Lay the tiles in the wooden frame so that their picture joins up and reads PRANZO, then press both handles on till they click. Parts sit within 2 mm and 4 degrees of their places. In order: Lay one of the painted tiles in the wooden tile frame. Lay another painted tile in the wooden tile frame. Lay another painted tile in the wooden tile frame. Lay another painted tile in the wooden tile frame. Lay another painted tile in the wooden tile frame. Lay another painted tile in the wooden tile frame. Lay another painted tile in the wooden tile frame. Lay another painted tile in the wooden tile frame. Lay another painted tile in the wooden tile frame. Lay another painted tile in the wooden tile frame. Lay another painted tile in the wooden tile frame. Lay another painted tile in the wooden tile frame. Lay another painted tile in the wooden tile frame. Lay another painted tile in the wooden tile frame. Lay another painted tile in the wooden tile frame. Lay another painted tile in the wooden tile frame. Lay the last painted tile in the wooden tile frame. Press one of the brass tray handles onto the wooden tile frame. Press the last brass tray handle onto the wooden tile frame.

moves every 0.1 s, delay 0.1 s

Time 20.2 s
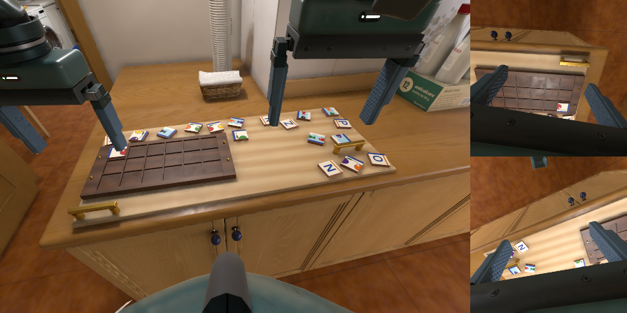C545 R527538307500600501400500497110e599496288 L442553310500600500400500496110e380510269 E498544

hold
B501499499
B503496496
B506492492
B510487487
B513483483
B515479480
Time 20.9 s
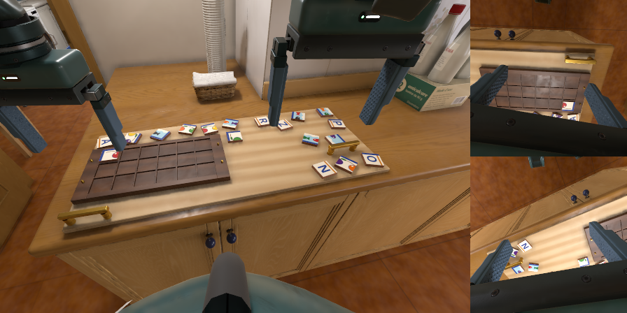C545 R527538307500600501400501497110e600496288 L442553310500600500400500496110e381510271 E498544

B518476477
B521472473
B522470470
B524467468
B525465466
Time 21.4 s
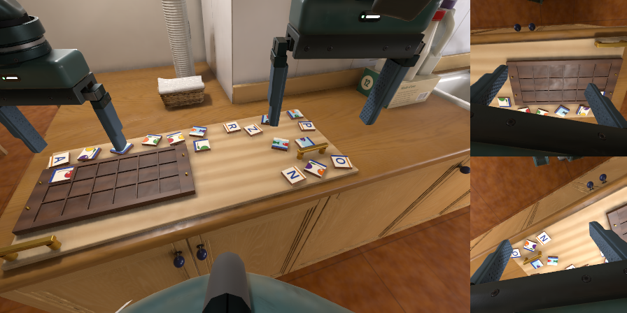C545 R527538307500600501400500497110e599496288 L442553310500600500400500496110e380510269 E498544

B527463464
B527462463
B528461463
B528461462
B528461462
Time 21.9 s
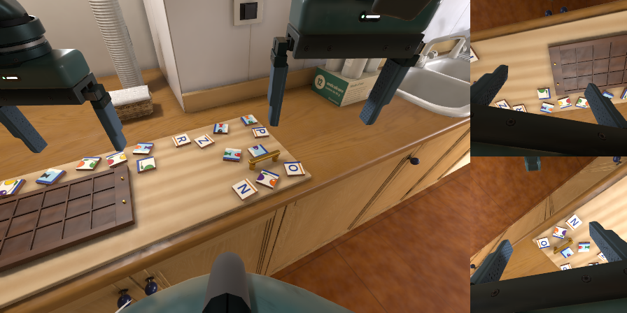C545 R527538307500600501400500497110e599496288 L442553310500600500400500496110e380510269 E498544

B527462463
B527463465
B526466466
B524467468
B522469470
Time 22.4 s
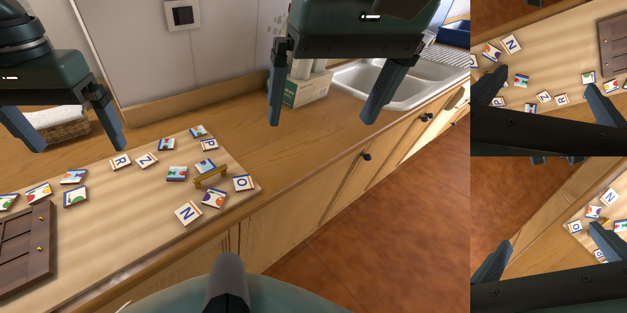C545 R527538307500600500400500497110e598496288 L442553310500600500400500496110e380510269 E498544

B520472473
B518476476
B516480480
B513483483
B510487487
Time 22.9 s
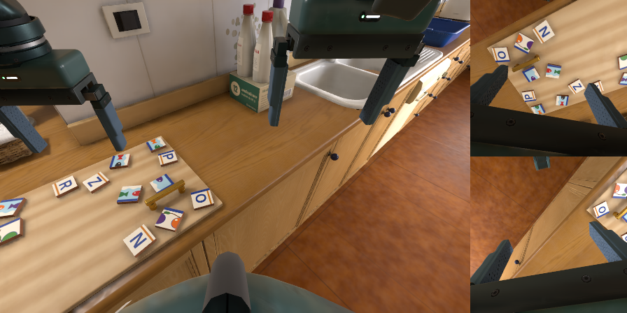C545 R527538307500600500400500497110e598496288 L442553310500600500400500496110e380510269 E498544

B506491491
B503495495
hold
hold
hold
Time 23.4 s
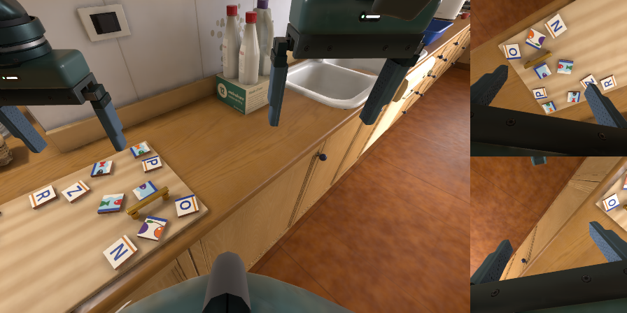C545 R527538307500600500400500497110e598496288 L442553310500600500400500496110e380510269 E498544

hold
hold
E507500
E528499
E560497
E593496
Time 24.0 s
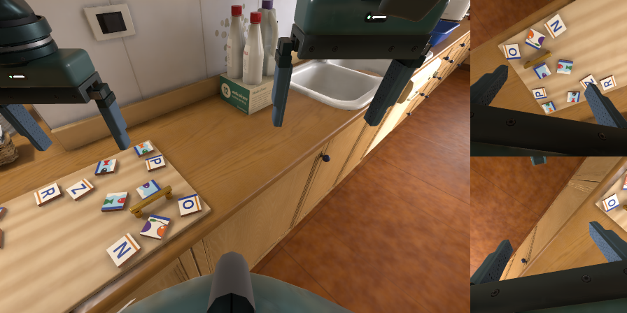C545 R530538306500600501400500500110e600496284 L445553312500600500400500500110e381510273 E500544

E621495
E638494
E641494
E631494
E610495
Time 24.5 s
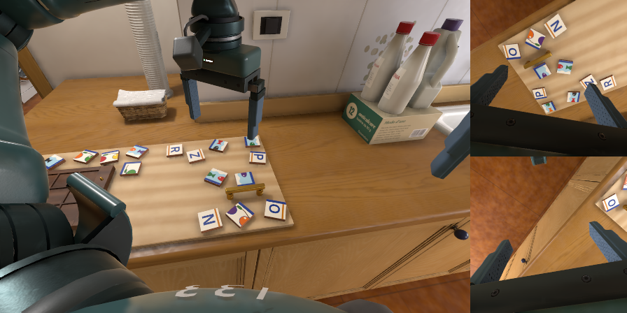C543 R568538275501600500419500558110e613496216 L502553329500600500418500558110e428510334 E536542

E579496
hold
hold
hold
hold
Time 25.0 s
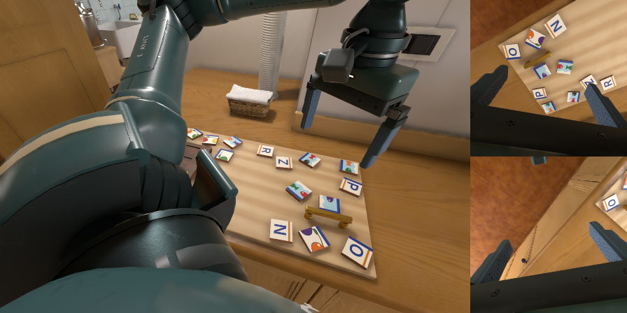C542 R580539244501600500449500586110e598497172 L541554320500600500448500586110e475511354 E559541

hold
hold
hold
R502500493 L503502498500499500460
R504500485 L506506495500498500460
R506500479 L511512491500496500460
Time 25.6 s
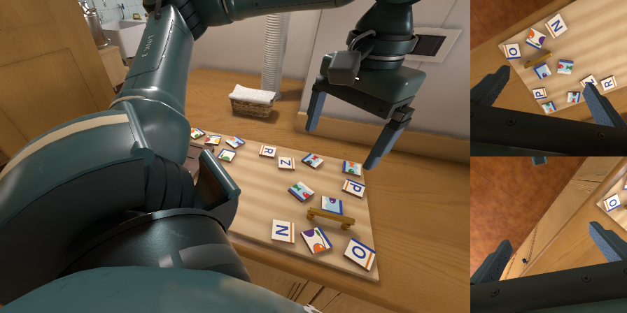C542 R581539242501600500449500586110e597497170 L543554319500600500448500586100e476511354 E560541

R508500475 L514519489500494500463
R509500470 L518528487500493500500
R510500467e495513467 L521536485500492500500
R511500464e493514466 L522542483500491500500
R511500464e492516467 L522544483500491500500
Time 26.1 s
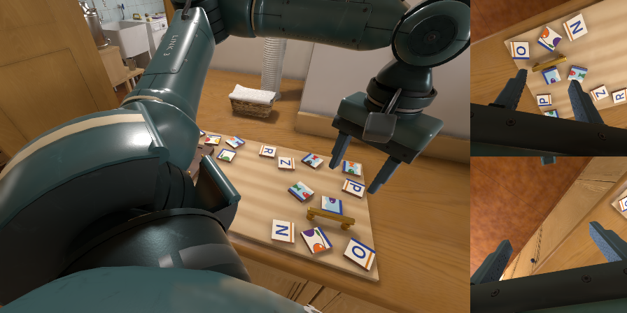C542 R585539227501600500449500586110e596503156 L552569313500600500438499578059e487511354 E560541

R511500464 L522547484500492499500
R510500466 L522548484500492499500e534512493
R509500469 L519544486499492500500e531511492
R508500473 L516537488499494500500e526513493
R507500478 L512529492500496499500
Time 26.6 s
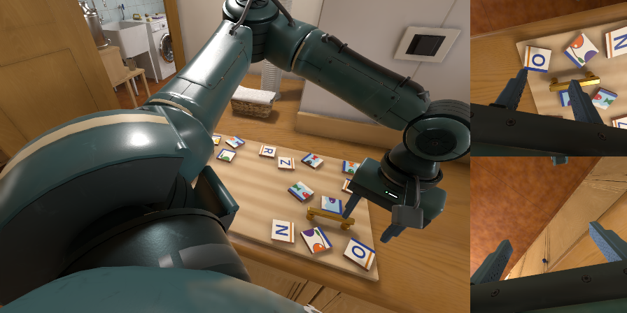C542 R591539208501600500449500586110e592513140 L563593304499600500427499568059e505517350 E560541

R505500483 L508519495500497499500
R503500491 L504509497
R501500497
hold
hold
hold
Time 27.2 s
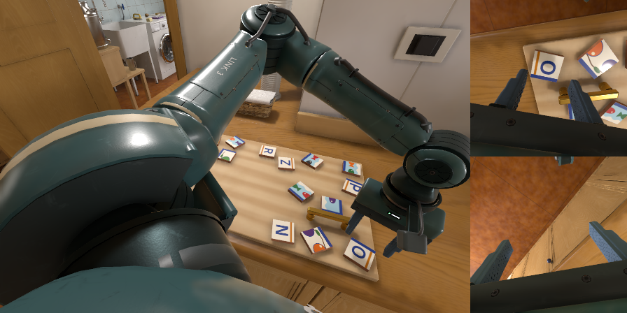C542 R593539202501600500449500586110e589517135 L566601302500600500424500566059e512521349 E560541

L500510499
L501520498
L502523498
L502522498500499500500
L501518499
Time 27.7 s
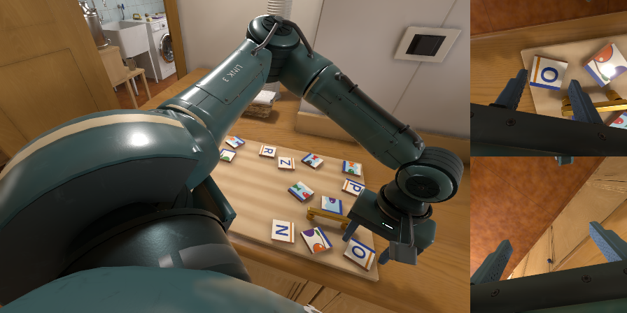C542 R593539202501600500449500586110e589517135 L566608301500600500424500566059e514524348 E560541

L500512500
L500506500
hold
hold
L500499500500500500483
hold
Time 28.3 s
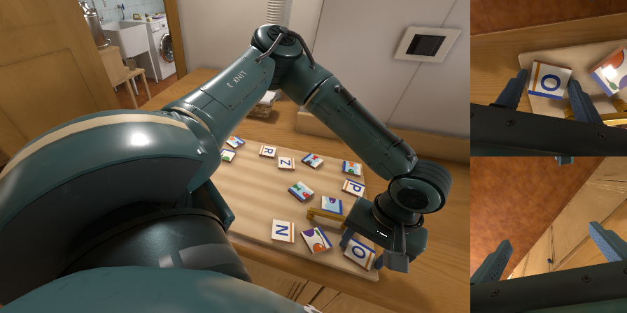C542 R593539202501600500449500586110e589517135 L566613301500600500424500565059e515528348 E560541

L500500500
hold
hold
hold
L500489500
L499477501e494485500
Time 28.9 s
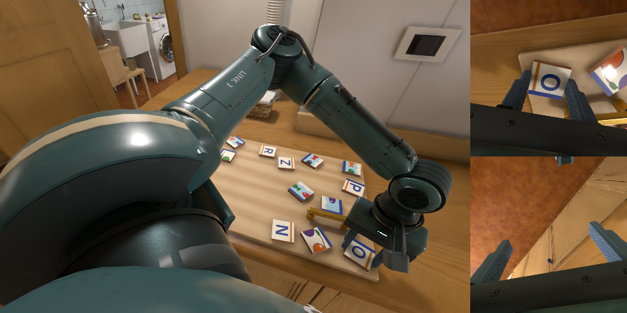C542 R593539202501600500449500586110e590517135 L566613301500600500424500565049e515527348 E560541

L494472505500503500500
L486476511500505500500
L477485520500508500500
L468494527500512500500
L458500534500515500500e447503518
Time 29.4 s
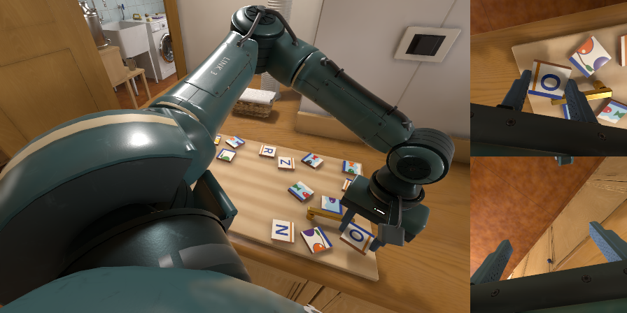C542 R593538202501600500449500586110e589517135 L562602305500600500427500569049e506521352 E560541

L451501538501517500500
L448500540501518500500
L448500539500517501500
L448500538500518501500
L447500537501518501500
